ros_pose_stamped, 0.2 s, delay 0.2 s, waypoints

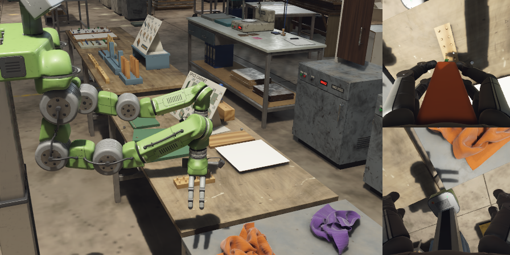R 494 -290 194, 0 2 -100, -41 -91 -2, 126, tips 18 -92 134, 18 93 134, -18 92 134, -18 -93 134. L 651 81 178, -2 0 -100, 34 94 0, 35, tips 18 26 146, 18 -25 146, -18 -26 146, -18 25 146. Base. Camera 15 -1501 988, 33 86 -39, 94 -35 0
right_pose: {position: {x: 0.4941, y: -0.2903, z: 0.1937}, orientation: {x: -0.978, y: 0.211, z: 0.001, w: 0.008}}
right_gripper: {position: 0.1261}
right_thumb: {thumb_x: 0.0184, thumb_y: -0.0925, thumb_z: 0.1336}
right_index: {index_x: 0.0184, index_y: 0.0928, index_z: 0.1341}
right_middle: {middle_x: -0.0184, middle_y: 0.0925, middle_z: 0.1342}
right_ring: {ring_x: -0.0184, ring_y: -0.0928, ring_z: 0.1342}
left_pose: {position: {x: 0.6508, y: 0.0806, z: 0.1783}, orientation: {x: -0.172, y: -0.985, z: 0.000, w: 0.010}}
left_gripper: {position: 0.0350}
left_thumb: {thumb_x: 0.0178, thumb_y: 0.0256, thumb_z: 0.1459}
left_index: {index_x: 0.0184, index_y: -0.0254, index_z: 0.1459}
left_middle: {middle_x: -0.0184, middle_y: -0.0256, middle_z: 0.1460}
left_ring: {ring_x: -0.0184, ring_y: 0.0254, ring_z: 0.1460}
base: {forward: 0.0000, left: 0.0000, turn_left: 0.000}

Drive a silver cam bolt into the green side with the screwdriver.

right_pose: {position: {x: 0.4956, y: -0.2902, z: 0.1934}, orientation: {x: -0.977, y: 0.215, z: -0.001, w: 0.012}}
right_thumb: {thumb_x: 0.0184, thumb_y: -0.0931, thumb_z: 0.1333}
right_index: {index_x: 0.0184, index_y: 0.0926, index_z: 0.1337}
right_middle: {middle_x: -0.0184, middle_y: 0.0926, middle_z: 0.1338}
right_ring: {ring_x: -0.0184, ring_y: -0.0922, ring_z: 0.1341}
left_pose: {position: {x: 0.6493, y: 0.0810, z: 0.1737}, orientation: {x: -0.172, y: -0.985, z: 0.000, w: 0.013}}
left_gripper: {position: 0.0201}
left_thumb: {thumb_x: 0.0188, thumb_y: -0.0054, thumb_z: 0.1329}
left_index: {index_x: 0.0194, index_y: 0.0184, index_z: 0.1220}
left_middle: {middle_x: -0.0174, middle_y: 0.0184, middle_z: 0.1221}
left_ring: {ring_x: -0.0174, ring_y: -0.0175, ring_z: 0.1230}
base: {forward: -0.0004, left: -0.0003, turn_left: 0.000}
